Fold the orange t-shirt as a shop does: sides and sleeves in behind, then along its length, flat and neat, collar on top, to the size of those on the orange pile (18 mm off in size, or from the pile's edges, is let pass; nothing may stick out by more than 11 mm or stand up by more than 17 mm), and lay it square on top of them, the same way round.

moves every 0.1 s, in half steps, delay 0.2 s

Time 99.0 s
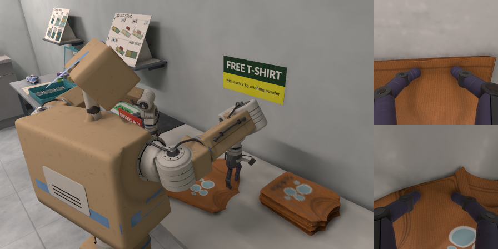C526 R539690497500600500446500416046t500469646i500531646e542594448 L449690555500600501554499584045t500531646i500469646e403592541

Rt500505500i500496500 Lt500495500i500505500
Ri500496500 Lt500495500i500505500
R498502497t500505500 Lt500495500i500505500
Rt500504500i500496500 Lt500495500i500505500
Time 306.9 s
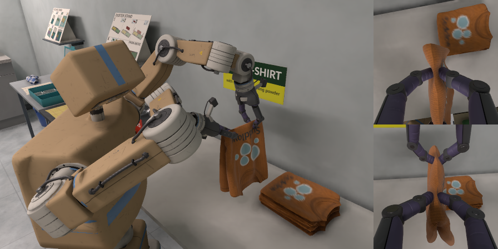C526 R531611459573549548555500417002t500490644i500508645e489566374 L551611472524596516555500417003t500511644i500491644e485549488

hold
hold
hold
hold
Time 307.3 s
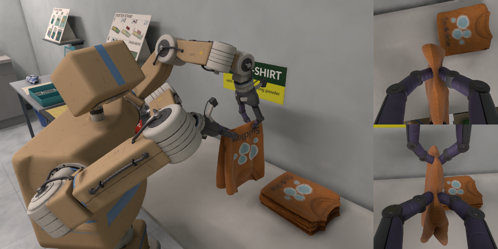C526 R531611459573549548555500417002t500490644i500508645e489566374 L551611472524596516555500417003t500511644i500491644e485549488

hold
hold
hold
hold
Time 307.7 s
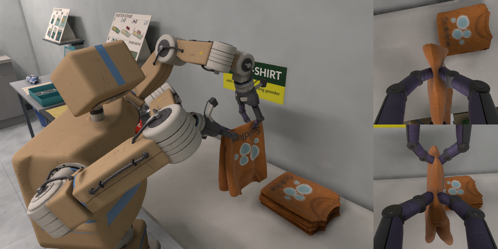C526 R531611459573549548555500417002t500490644i500508645e489566374 L551611472524596516555500417003t500511644i500491644e485549488

hold
hold
hold
hold
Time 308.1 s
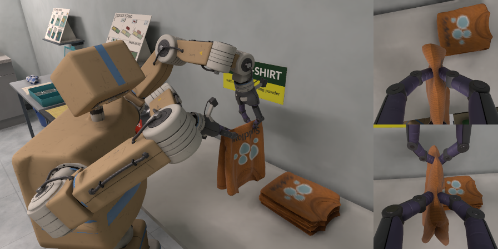C526 R531611459573549548555500417002t500490644i500508645e489566374 L551611472524596516555500417003t500511644i500491644e485549488

hold
hold
hold
hold
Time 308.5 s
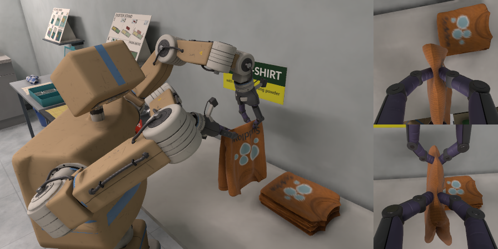C526 R531611459573549548555500417002t500490644i500508645e489566374 L551611472524596516555500417003t500511644i500491644e485549488

hold
hold
hold
hold
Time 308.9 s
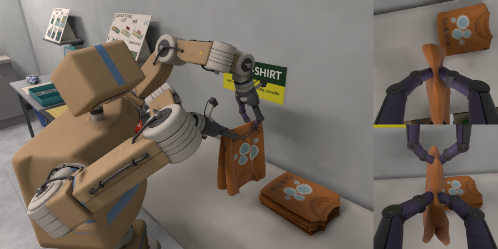C526 R531611459573549548555500417002t500490644i500508645e489566374 L551611472524596516555500417003t500511644i500491644e485549488

hold
R502498499 L502498499499500498500
R507496496499500498500 L506498499498500497500
R511496496496500498500 L511498498498500497500
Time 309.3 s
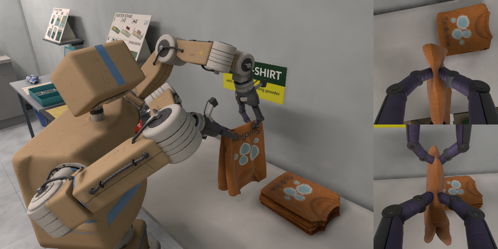C526 R531611459573549548555500417002t500490644i500508645e489566374 L551611472524596516555500417003t500511644i500491644e485549488

R515496494495498496500 L512496497495498496500
R518496494 L516496495495498496500
R519496493497500495500 L519496496494500494500
R524496493494500494500 L520496495493500492500
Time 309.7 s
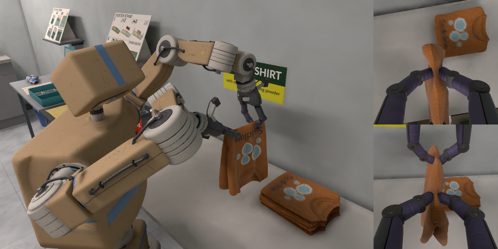C526 R534611458573549548556497417002t500490644i500508645e490566373 L553611471526595514556497417003t500511644i500492644e486549489

R525494492494498494500 L523494496492498493500
R528494493494498494500 L526494494492498493500
R529496490494498494500 L528496493491498492500
R532496491493498492500 L530496492490498490500
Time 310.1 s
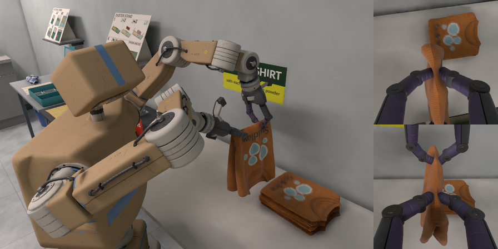C526 R539611457574548546556493418002t500490644i500508645e490567372 L558610470530595510557491418003t500511644i500492644e487551489

R533496490493498492500 L531496494490498490500
R535496489493498492500 L534496494490498490500
R535496489493496492500 L535496493488498491500
R537496488492496491500 L534498492487498489500
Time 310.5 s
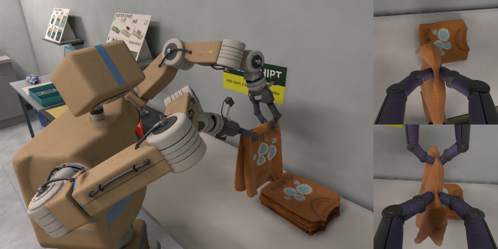C526 R546611455576547545557486419002t500490644i500508645e491568370 L565610469535594504557482420003t500511644i500492644e490553491

R539496487490498490500 L536496491487498489500
R540496489490498490500 L536496491487498489500e523528500
R540496486492498491500 L538498490487498486500
R540496486492498491500 L538500490487498486500
